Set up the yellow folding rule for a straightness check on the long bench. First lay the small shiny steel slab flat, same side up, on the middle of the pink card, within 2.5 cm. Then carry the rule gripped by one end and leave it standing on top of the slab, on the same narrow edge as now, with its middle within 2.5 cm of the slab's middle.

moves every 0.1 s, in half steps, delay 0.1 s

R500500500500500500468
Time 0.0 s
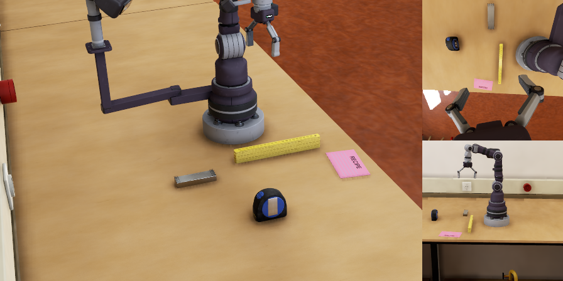C529 R526657634498600492448506585092e508622680

R497506497499500501500
R491514495499502504500
R487520493499504504500
R484522493500504506500
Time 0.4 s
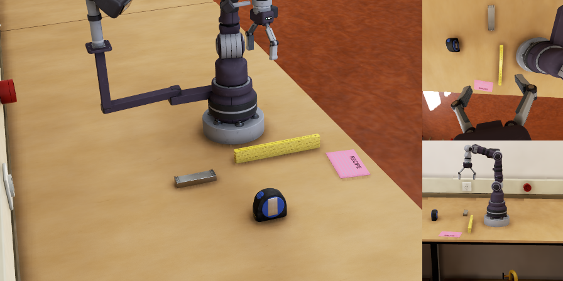C529 R525659634496600491448506585078e509622679

R484524493500504506500
R481528491499504507500
R471548484498506511500
R457568476496510519500
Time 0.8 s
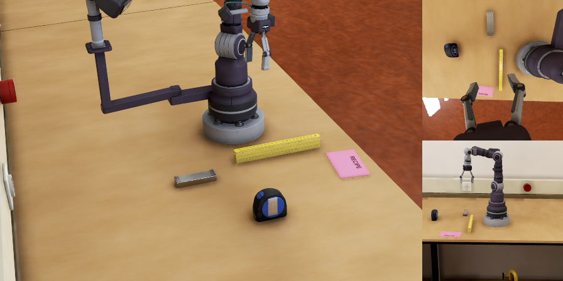C529 R522663633492599491450504587060e513622681

R450574475495512520500
R454564479495510520500
R461552483495508517500
R468548484495506514500
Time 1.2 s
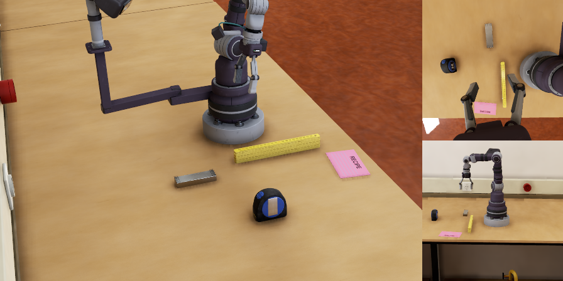C529 R514676628481598490455501590060e518623681

R468548484495506514500e430496446
R463554481493508516500
R455562480495510520500
R451574479495510523500
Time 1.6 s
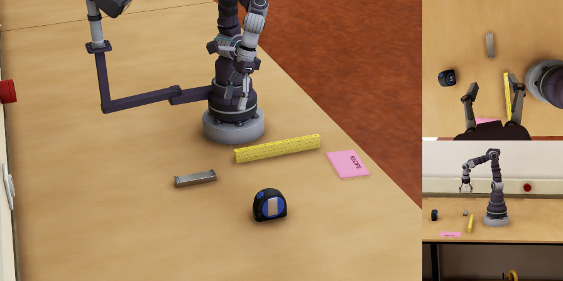C529 R507685625472595487459500591060e508623672

R444588475492512526500
R438598469491512527500
R435604470490514529500
R438600472488512527500
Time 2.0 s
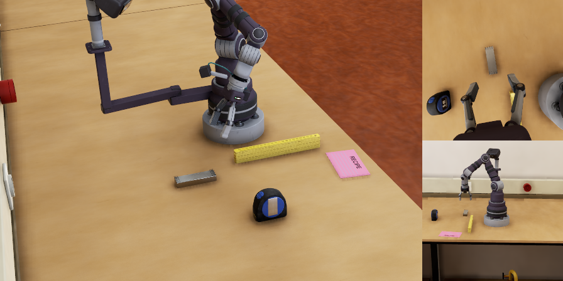C529 R497701620457589486466499594060e501629656

R450586478489510523500
R464566486493506516500
R480538492
hold
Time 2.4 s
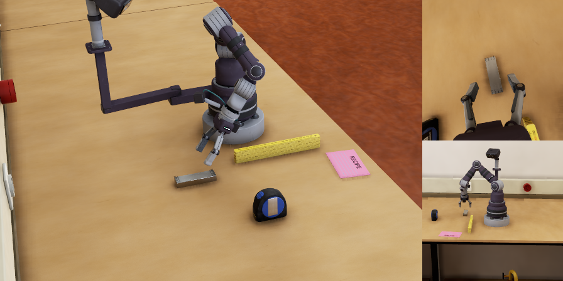C529 R488716616445582484472500596060e500641642

R500504500499500501500
hold
hold
hold
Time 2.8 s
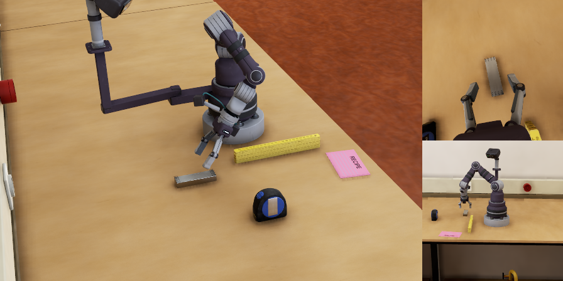C529 R488717616444581483472500596060e501643641

R490526496
R481550494
R479562494
R480554495
R487536496
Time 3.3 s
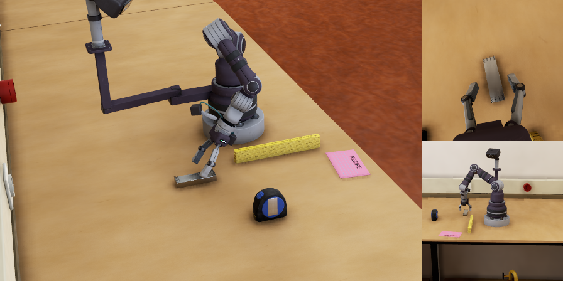C529 R485724615444581484472500596060e500648638

hold
hold
R500500500500500500460
R500500500500500500460
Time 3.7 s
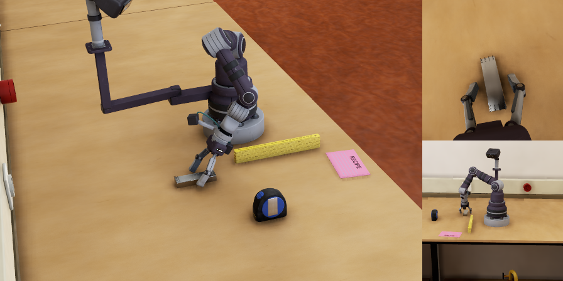C529 R484728615444581484472500596060e499651636

R500500500500500500460
R500500500500500500460
R500500500500500500460
R500500500500500500460
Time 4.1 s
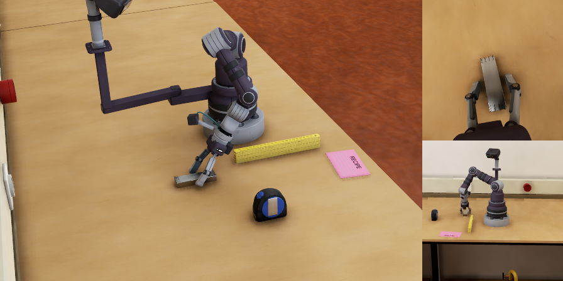C529 R484728615444581484472500596045e499651636

R500500500500500500464
hold
hold
hold
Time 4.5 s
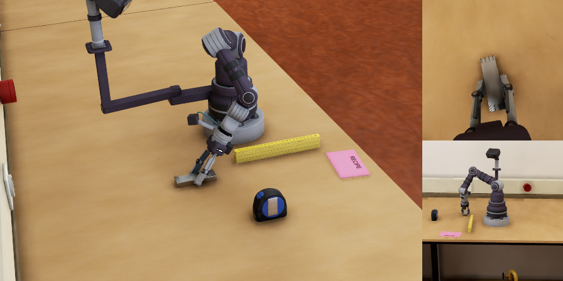C529 R484728615444581484472500596030e499651636

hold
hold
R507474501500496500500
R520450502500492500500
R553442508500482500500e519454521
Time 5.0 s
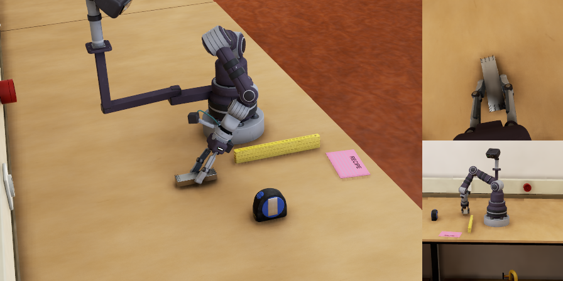C529 R485726615444581483470500595029e499650637

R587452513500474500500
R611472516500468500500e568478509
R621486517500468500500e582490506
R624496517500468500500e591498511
